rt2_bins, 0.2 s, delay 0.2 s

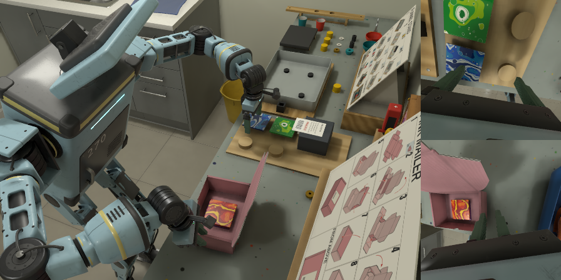R 522 -169 172, 24 26 -94, 33 -93 -17, 20. L 459 412 94, 1 -2 -100, -1 -100 2, 110. Base. Camera 836 -634 1085, -35 63 -70, 91 42 -7

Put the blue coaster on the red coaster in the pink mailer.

0 128 128 128 128 128 128 208 126 139 123 128 127 128 0 128 128 128
